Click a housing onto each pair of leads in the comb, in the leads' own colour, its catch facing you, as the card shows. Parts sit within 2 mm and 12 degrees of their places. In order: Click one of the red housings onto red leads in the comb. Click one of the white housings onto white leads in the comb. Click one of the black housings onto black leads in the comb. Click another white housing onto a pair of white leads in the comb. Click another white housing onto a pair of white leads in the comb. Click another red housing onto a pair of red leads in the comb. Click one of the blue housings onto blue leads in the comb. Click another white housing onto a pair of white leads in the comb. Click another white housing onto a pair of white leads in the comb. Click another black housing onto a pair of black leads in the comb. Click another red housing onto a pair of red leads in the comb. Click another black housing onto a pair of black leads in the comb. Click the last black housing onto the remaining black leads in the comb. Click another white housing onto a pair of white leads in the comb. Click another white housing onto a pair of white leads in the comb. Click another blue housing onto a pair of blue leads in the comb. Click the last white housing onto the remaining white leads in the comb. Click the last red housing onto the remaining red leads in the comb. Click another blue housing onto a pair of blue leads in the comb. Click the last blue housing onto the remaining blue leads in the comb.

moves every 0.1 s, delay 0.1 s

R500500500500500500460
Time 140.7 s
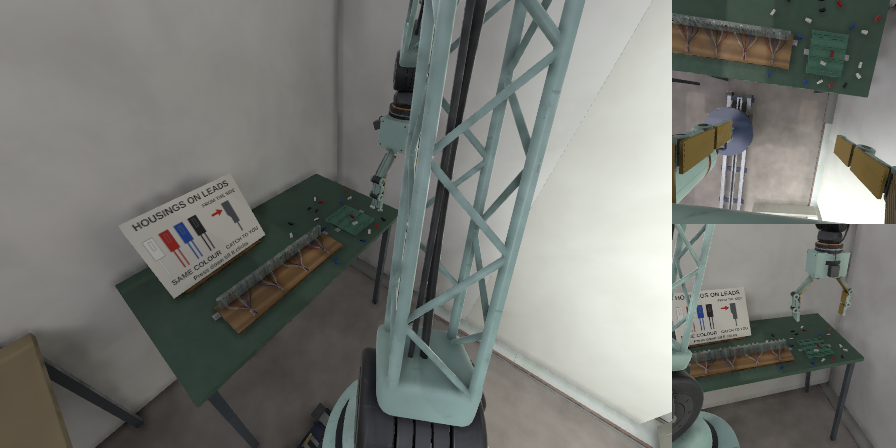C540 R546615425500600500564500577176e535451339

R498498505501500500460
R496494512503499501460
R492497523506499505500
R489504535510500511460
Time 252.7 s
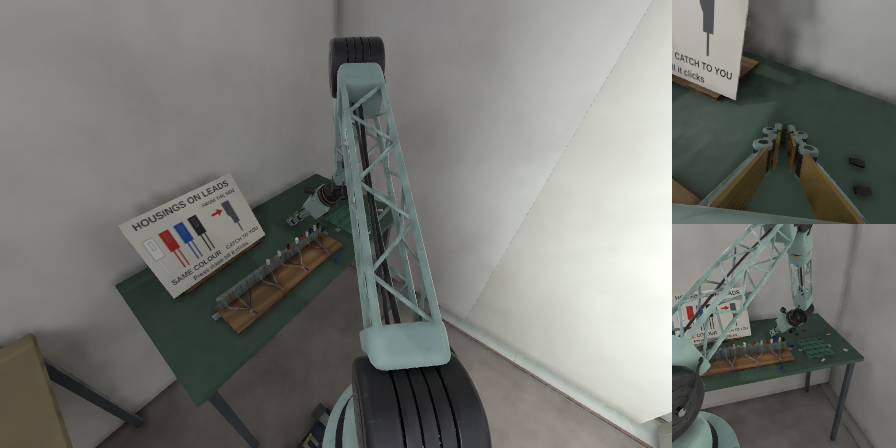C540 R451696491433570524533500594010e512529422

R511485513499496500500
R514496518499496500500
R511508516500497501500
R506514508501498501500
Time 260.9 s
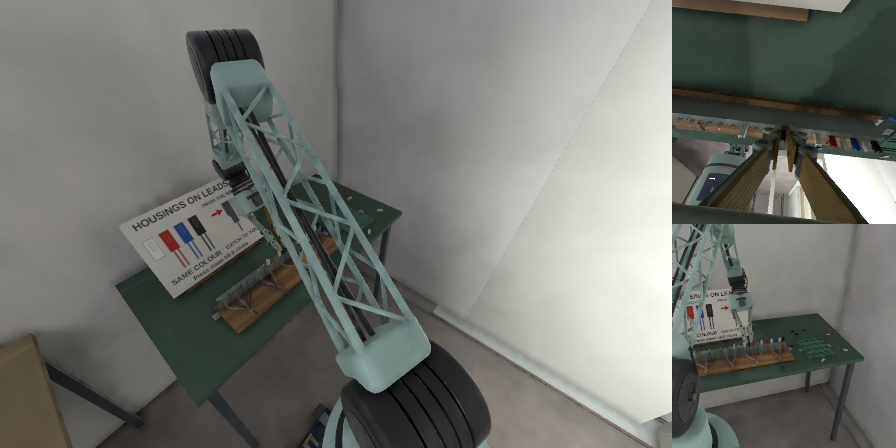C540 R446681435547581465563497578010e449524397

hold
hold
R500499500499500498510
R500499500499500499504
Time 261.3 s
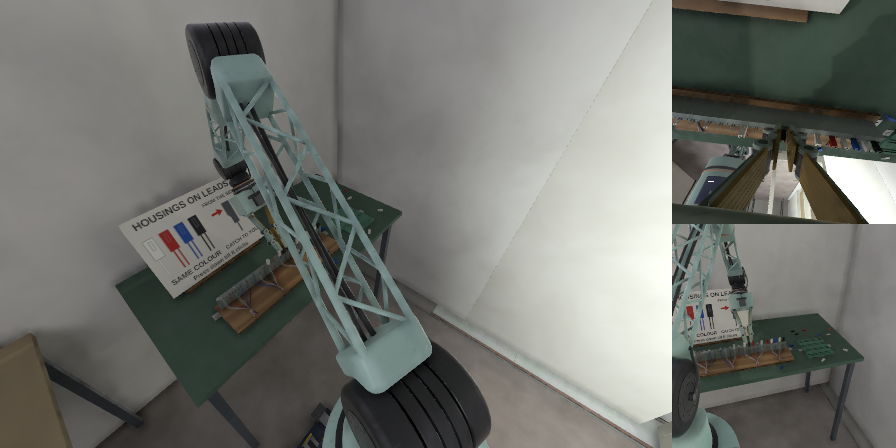C540 R447680434545583467563497578010e450522397

hold
hold
hold
hold
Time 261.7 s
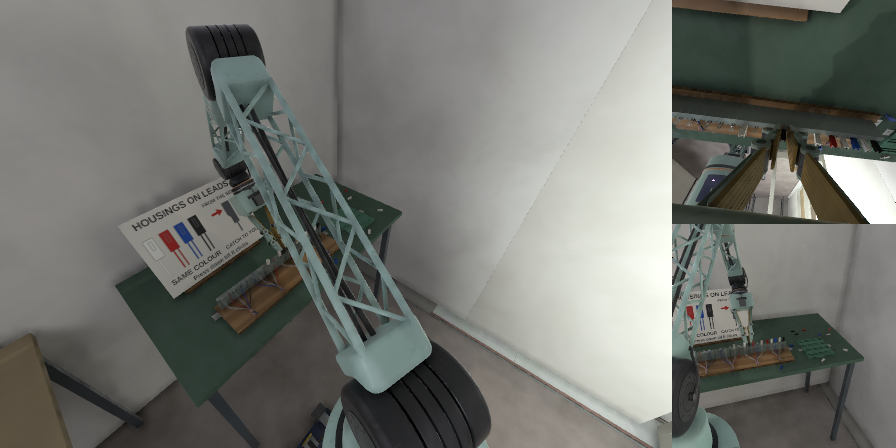C540 R447680434546582466563497578013e450522397

R500499500
R500496500
R500493500
R500489500
R500488501
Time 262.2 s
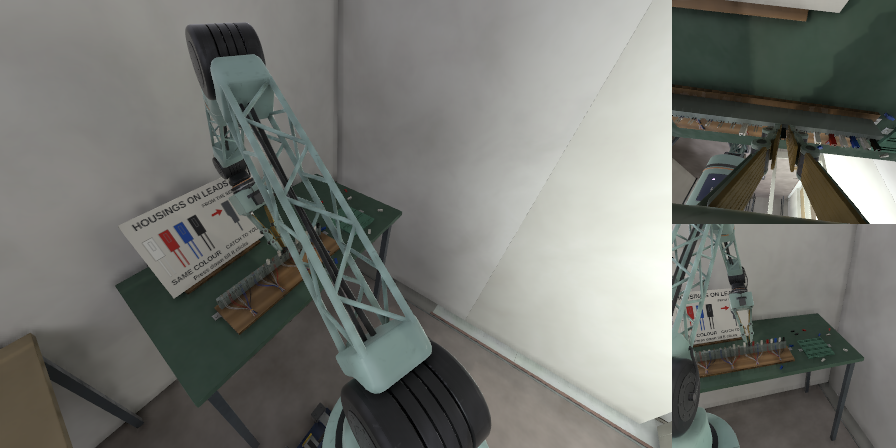C540 R447679434546582466563497578014e450522397

R503485510501501502500
R507485521500501505505
R513487536497501511500
R515493546494501516500
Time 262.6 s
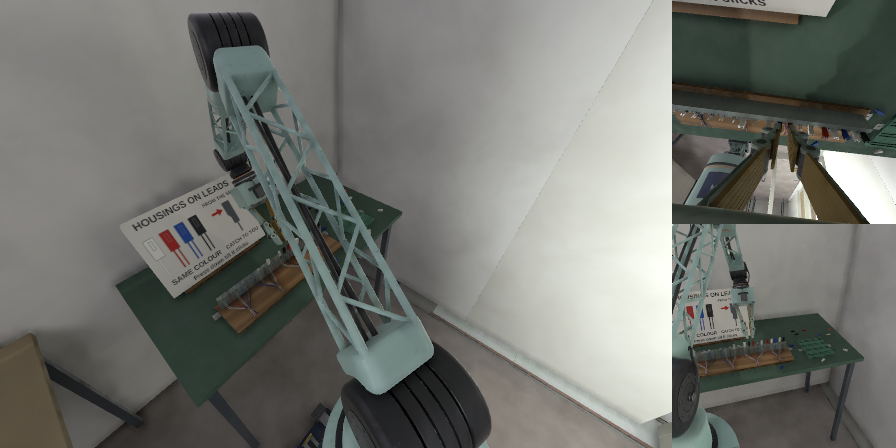C540 R448673439543584466563498577015e454518396

R519497554492500520500
R520499556493498522500
R520501557495497524500
R520503557497496526500
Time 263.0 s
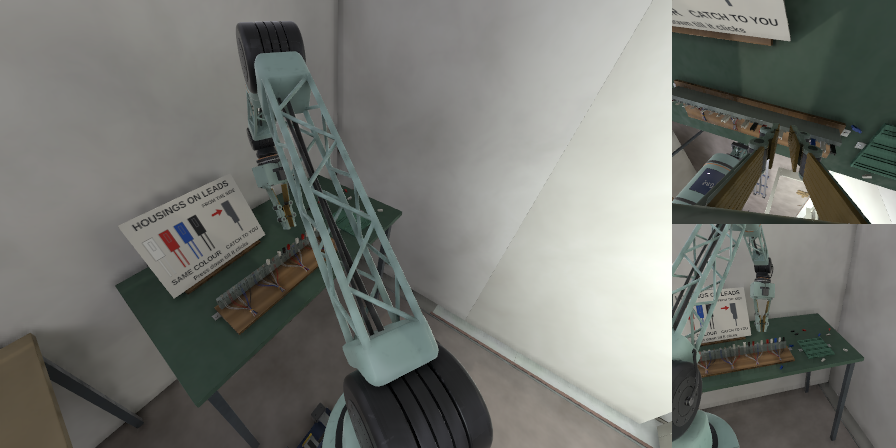C540 R454671459522588458560521577019e471523408

R521504558499494527500
R521505558502493527500
R521507557505492527500
R521508557507492528500
